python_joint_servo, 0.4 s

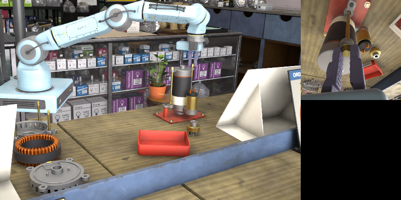R joints 0 63 -19 31 -17 106 66, 759 -64 227, 0 -1 -100, 94 -34 0, 12. Torso joints 582. Base. Camera 615 -1600 527, -2 96 -29, 100 3 3
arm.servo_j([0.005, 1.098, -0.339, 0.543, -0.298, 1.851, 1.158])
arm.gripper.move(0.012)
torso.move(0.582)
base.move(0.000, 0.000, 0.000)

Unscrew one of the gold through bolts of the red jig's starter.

arm.servo_j([0.029, 1.078, -0.194, 0.569, -0.407, 1.819, 0.349])
arm.gripper.move(0.000)
